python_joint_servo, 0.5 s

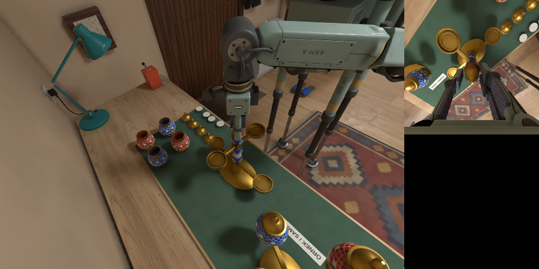R joints -67 115 72 104 61 99 4, 659 65 263, 0 0 -100, -73 -69 0, 35. Torso joints 612. Base. Camera 926 312 664, -34 -57 -75, -76 63 -14
arm.servo_j([-1.176, 2.008, 1.263, 1.814, 1.062, 1.734, 0.064])
arm.gripper.move(0.035)
torso.move(0.612)
base.move(0.000, 0.000, 0.000)

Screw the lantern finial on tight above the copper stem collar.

arm.servo_j([-1.177, 2.005, 1.261, 1.818, 1.066, 1.733, -1.014])
